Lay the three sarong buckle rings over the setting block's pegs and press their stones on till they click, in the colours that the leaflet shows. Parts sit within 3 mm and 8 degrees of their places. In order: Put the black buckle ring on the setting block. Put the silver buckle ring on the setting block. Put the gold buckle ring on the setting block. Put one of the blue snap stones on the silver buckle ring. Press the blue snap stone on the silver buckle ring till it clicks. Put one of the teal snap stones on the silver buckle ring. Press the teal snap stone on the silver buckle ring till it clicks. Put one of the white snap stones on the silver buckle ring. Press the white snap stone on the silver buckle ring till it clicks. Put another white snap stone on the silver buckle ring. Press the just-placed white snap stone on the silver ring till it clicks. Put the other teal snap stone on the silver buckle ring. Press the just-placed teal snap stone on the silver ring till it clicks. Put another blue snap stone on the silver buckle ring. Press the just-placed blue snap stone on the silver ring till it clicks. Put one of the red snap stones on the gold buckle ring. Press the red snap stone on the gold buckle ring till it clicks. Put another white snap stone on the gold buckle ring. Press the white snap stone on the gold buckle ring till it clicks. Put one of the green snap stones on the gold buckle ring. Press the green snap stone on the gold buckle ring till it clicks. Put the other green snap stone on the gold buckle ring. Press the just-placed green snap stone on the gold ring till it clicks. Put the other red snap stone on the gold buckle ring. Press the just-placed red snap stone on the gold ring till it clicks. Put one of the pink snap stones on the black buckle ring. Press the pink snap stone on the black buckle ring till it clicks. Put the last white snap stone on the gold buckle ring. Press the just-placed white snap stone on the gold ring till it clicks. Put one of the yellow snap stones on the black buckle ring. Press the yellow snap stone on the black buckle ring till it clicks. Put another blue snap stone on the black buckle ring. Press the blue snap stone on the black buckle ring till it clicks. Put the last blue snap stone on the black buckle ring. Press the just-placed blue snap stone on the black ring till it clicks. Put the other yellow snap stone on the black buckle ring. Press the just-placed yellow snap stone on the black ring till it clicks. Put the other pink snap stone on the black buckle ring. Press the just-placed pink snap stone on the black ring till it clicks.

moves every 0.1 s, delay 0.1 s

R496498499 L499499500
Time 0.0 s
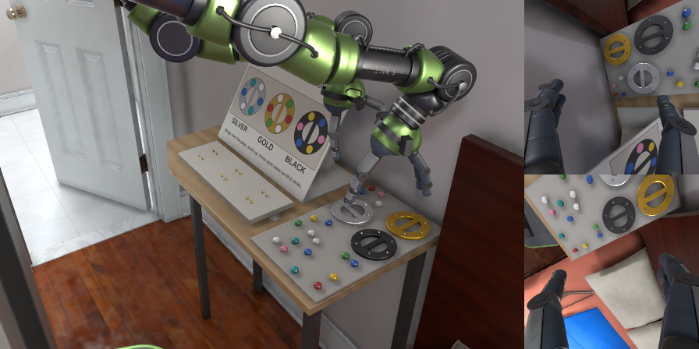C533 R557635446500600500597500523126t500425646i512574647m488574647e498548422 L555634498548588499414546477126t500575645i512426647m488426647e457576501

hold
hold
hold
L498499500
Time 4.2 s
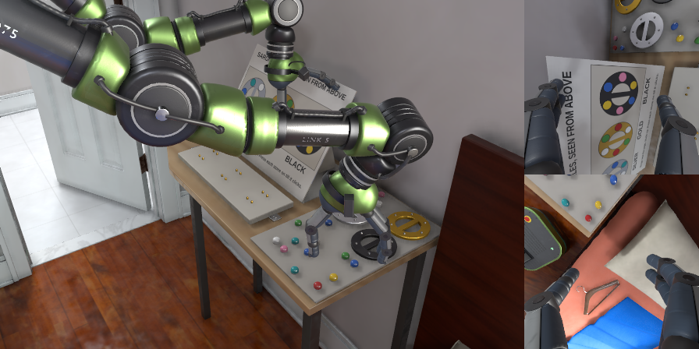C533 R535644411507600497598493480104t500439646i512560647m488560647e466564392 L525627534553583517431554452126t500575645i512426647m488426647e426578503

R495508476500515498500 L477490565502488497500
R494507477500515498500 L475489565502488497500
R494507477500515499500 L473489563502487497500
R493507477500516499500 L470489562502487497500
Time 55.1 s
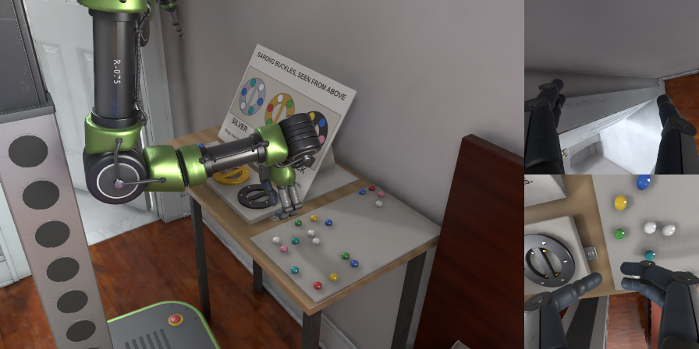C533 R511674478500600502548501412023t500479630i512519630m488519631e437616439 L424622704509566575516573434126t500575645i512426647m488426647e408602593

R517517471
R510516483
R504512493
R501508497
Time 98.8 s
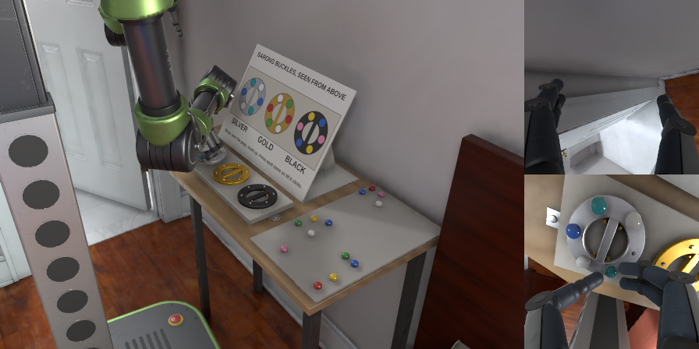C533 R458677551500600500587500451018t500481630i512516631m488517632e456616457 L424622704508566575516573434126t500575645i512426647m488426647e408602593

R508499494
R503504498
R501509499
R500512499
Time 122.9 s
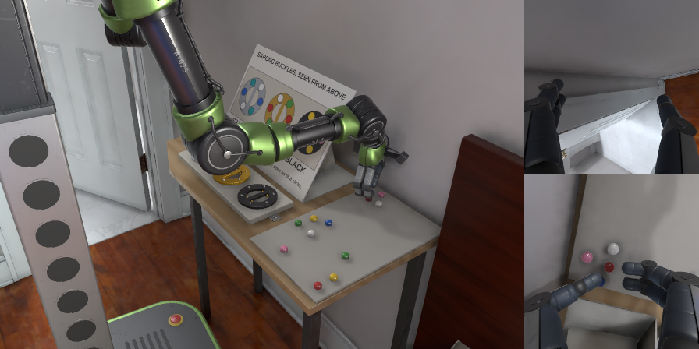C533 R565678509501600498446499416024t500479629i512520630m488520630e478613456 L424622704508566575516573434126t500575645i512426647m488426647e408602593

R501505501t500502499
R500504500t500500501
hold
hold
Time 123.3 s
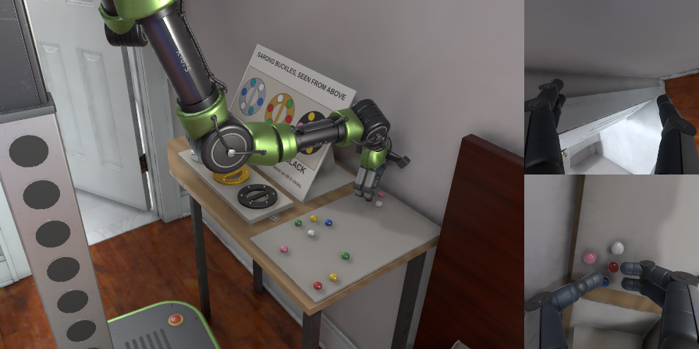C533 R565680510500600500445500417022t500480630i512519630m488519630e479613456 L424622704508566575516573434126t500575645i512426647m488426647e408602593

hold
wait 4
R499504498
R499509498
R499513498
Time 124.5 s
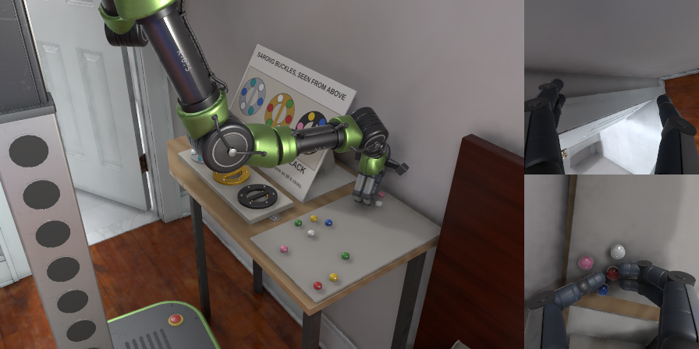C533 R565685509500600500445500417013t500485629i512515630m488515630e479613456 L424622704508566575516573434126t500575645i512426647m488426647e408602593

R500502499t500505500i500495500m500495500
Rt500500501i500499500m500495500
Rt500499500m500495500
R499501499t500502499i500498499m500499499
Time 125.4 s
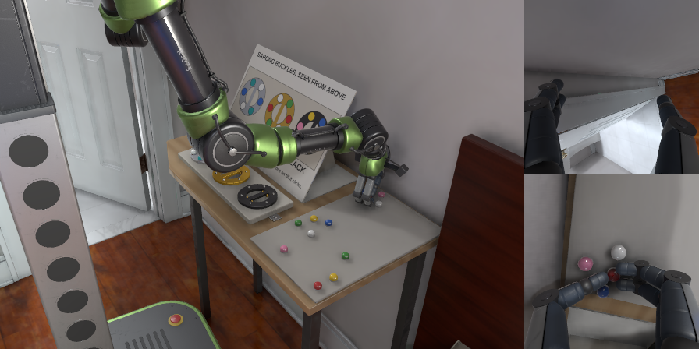C533 R565684510500600500445500417008t500487629i512513631m488512631e479613456 L424622704508566575516573434126t500575645i512426647m488426647e408602593

R484470487500493501500
R471471478500486501500
R460476470500481500500
R452485464500477500500
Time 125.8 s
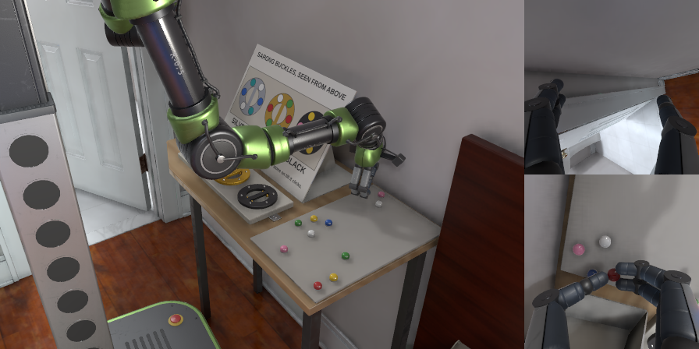C533 R558675504500600500455500411008t500487629i512513631m488512631e471615451 L424622704508566575516573434126t500575645i512426647m488426647e408602593

R449492462500476500500
R448497462500475501500
R446499465500475501500
R443500471500475501500
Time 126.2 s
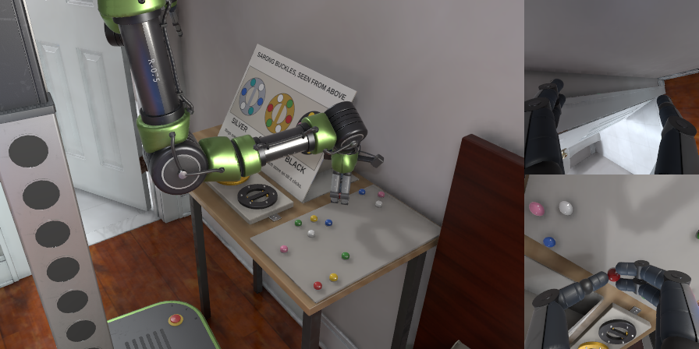C533 R541673492501600500481500402008t500487629i512513631m488512631e456617444 L424622704508566575516573434126t500575645i512426647m488426647e408602593

R441500480500475501500
R439500495500476501500
R440500510500476501500
R445500525500475501500
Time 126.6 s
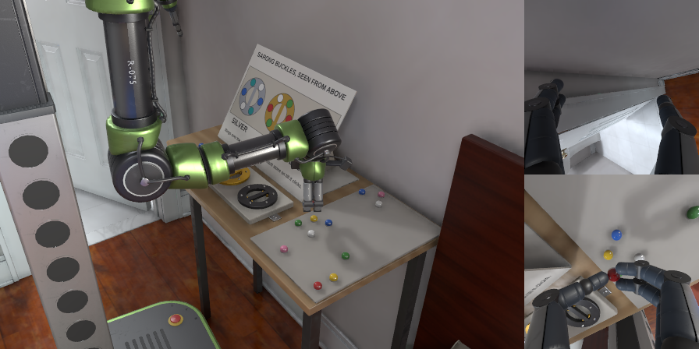C533 R521673489500600500509500400008t500487629i512513631m488512631e443617439 L424622704508566575516573434126t500575645i512426647m488426647e408602593

R450500535500475501500
R455500542500475501500
R458500547501476500500
R459500549501476500500
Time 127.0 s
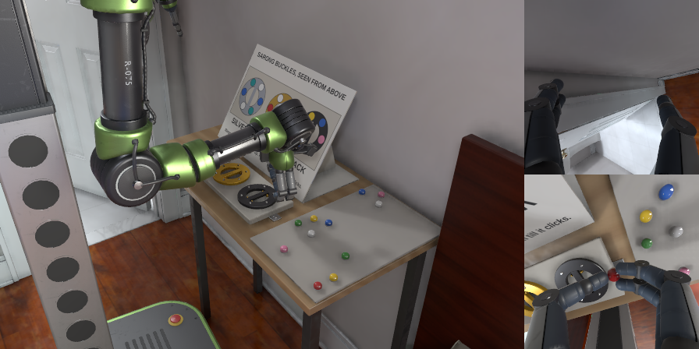C533 R504673504501600500540499408008t500487629i512513631m488512631e442616435 L424622704508566575516573434126t500575645i512426647m488426647e408602593

R460499549501476501500
R460499549501475501500
R460499550501475501500
R460500550501475501500
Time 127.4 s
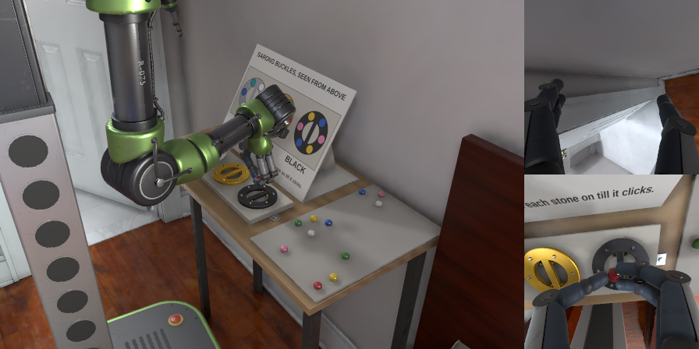C533 R493673518501600500561499421008t500487629i512513631m488512631e448617437 L424622704508566575516573434126t500575645i512426647m488426647e408602593

R460500550500477501500
R461500548500481501500
R463499546501487501500
R468500539501493501500
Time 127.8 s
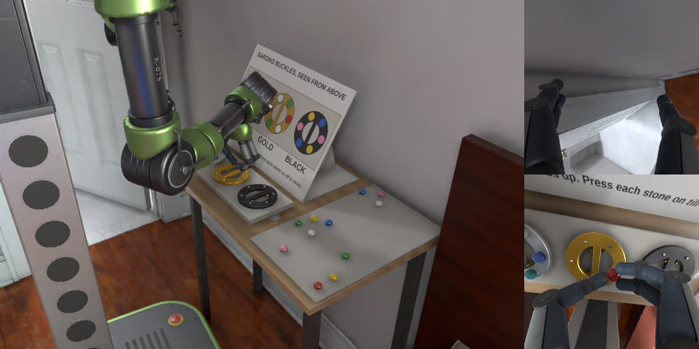C533 R480673534500600499578499437008t500487629i512513631m488512631e454617445 L424622704508566575516573434126t500575645i512426647m488426647e408602593

R474501532
R483504520
R490506511
R496505504501500500500
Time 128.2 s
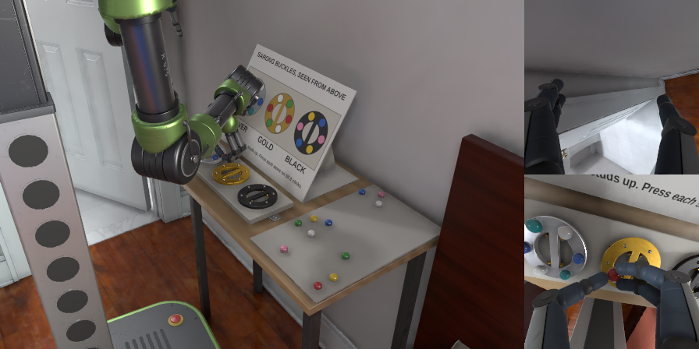C533 R473674542500600500579500439008t500487629i512513631m488512631e456617451 L424622704508566575516573434126t500575645i512426647m488426647e408602593

R499504501
hold
hold
R499500499
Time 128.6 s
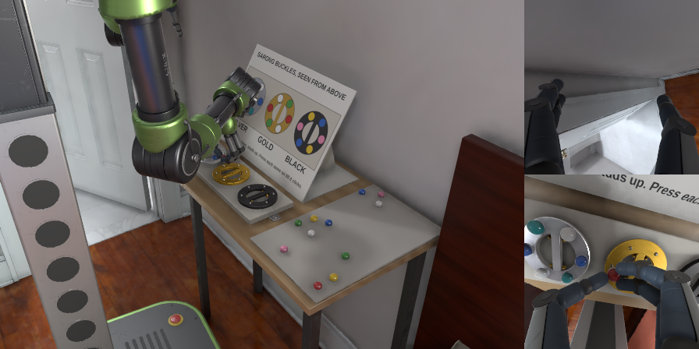C533 R473676543500600500579500439008t500487629i512513631m488512631e456617451 L424622704508566575516573434126t500575645i512426647m488426647e408602593

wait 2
R498505499
R497509500
R497512500
R498511500
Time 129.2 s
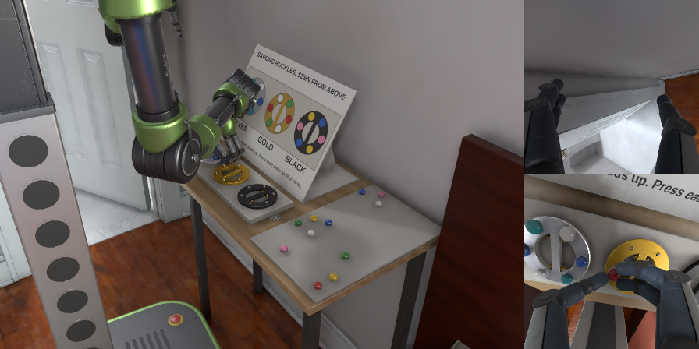C533 R472678543500600500579500439008t500487629i512513631m488512631e456617451 L424622704508566575516573434126t500575645i512426647m488426647e408602593

R499508499
R500506498
R500504498
hold
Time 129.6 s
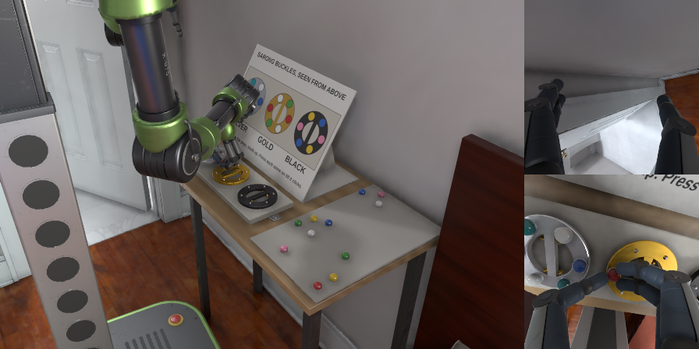C533 R472680543500600500579500439008t500487629i512513631m488512631e456617451 L424622704508566575516573434126t500575645i512426647m488426647e408602593

Rt500501500i500499500
Rt500499500i500501500m500501500
Rt500498500i500502500m500503500
Rt500496500i500504500m500504500
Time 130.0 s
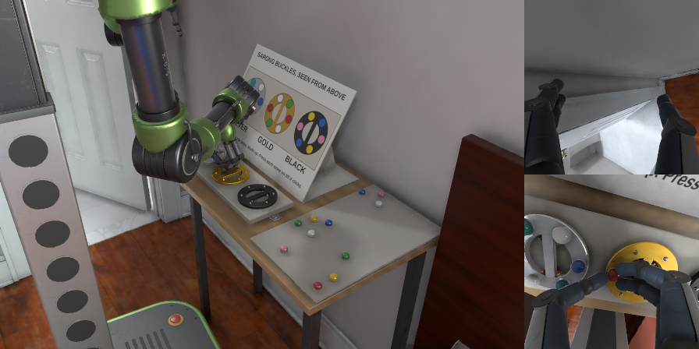C533 R472681543500600500579500439009t500487630i512514631m488512630e456617451 L424622704508566575516573434126t500575645i512426647m488426647e408602593

hold
Ri500502500
Ri500500499
R499498499i500499500
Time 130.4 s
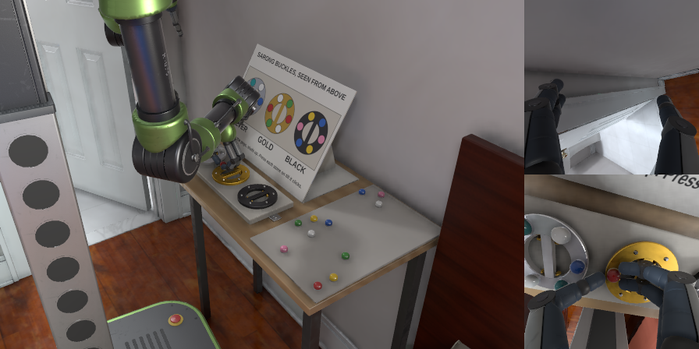C533 R472681543500600500579500439016t500483630i512517631m488516630e456617451 L424622704508566575516573434126t500575645i512426647m488426647e408602593

R500493499i500499500
R502487498
R507485494
R511488491
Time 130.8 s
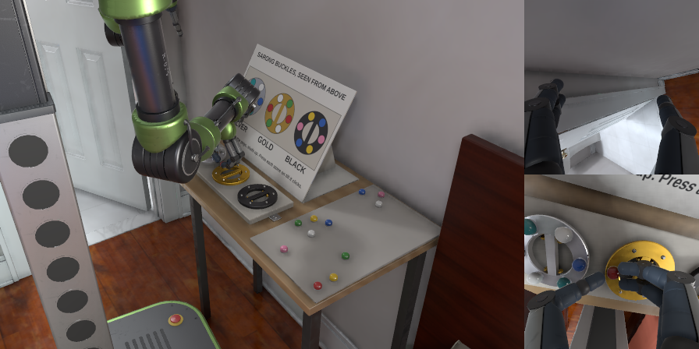C533 R472678542500600500579500439016t500483630i512516631m488516630e456617451 L424622704508566575516573434126t500575645i512426647m488426647e408602593

R510494491
R507499494
R503505497
R501509498
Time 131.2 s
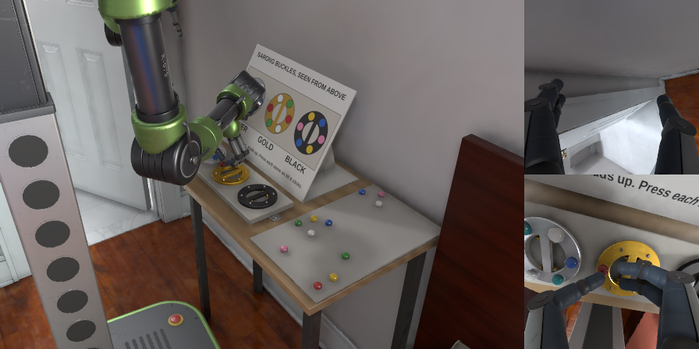C533 R475677540500600500579500439016t500483630i512516631m488516630e456617450 L424622704508566575516573434126t500575645i512426647m488426647e408602593

R500512499
R500514498
R500514498t500498502
Rt500496503
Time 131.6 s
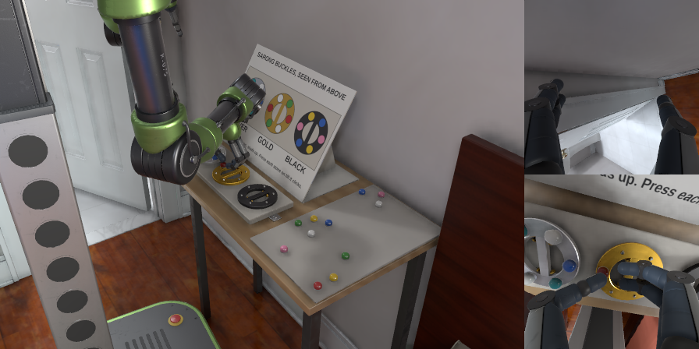C533 R475679541500600501579501439013t500486626i512516631m488516630e456617450 L424622704509566575516573434126t500575645i512426647m488426647e408602593

Rt500495505
Rt500493507
Rt500492508
Rt500491509
Rt500490510
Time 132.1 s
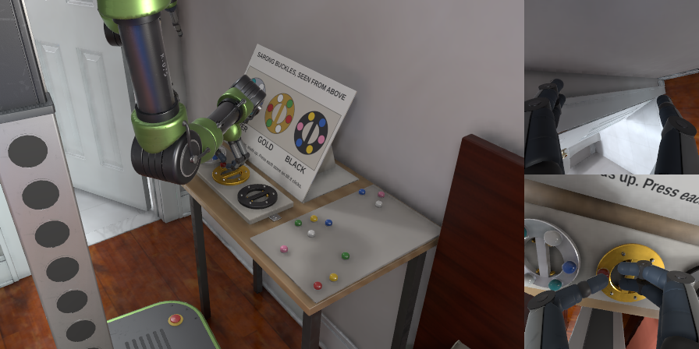C533 R475679541499600501579501439012t500487625i512516631m488516630e456617450 L424622704508566575516573434126t500575645i512426647m488426647e408602593

Rt500489510
R500509496t500484510i500503500m500503500
R500504496t500483510
R500499495t500481510
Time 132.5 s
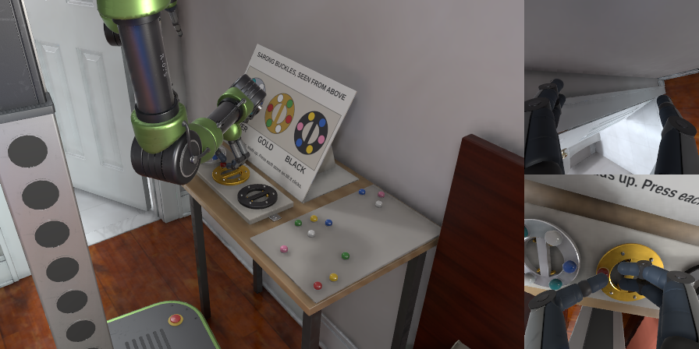C533 R475679541499600501579501439014t500486626i512517631m488517630e456617450 L424622704509566575516573434126t500575645i512426647m488426647e408602593

R503492493499501499500t500481510
R506488487499503499500t500482508
R515487476499507499500
R525486465499510500500t500506496
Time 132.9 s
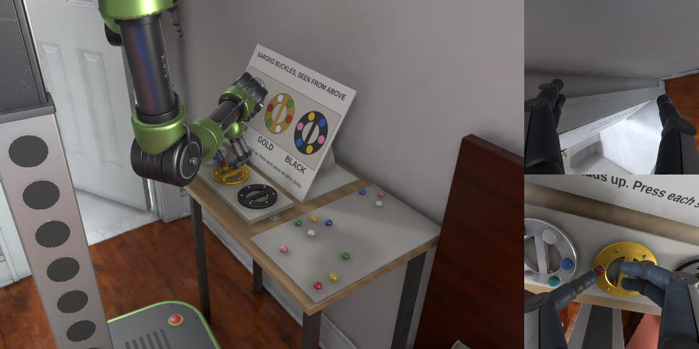C533 R477676539500600501578500438034t500468636i512519631m488519631e455617447 L424623704508566575516573434126t500575645i512426647m488426647e408602593

R534491454500513500500t500512494
R539495448500515500500t500512494
R541498445500516500500
R542499445499516499500
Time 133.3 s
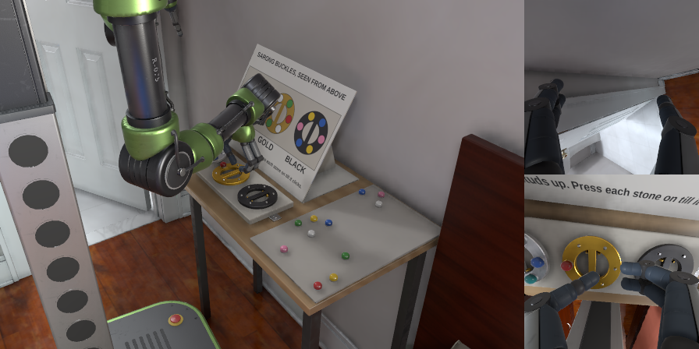C533 R488673524499600501568501427024t500478631i512519631m488519631e450617439 L424622704509566575516573434126t500575645i512426647m488426647e408602593

R542499445499516499500t500501499
R542500444499516499500
R542500444500516499500
R542500444499516500500
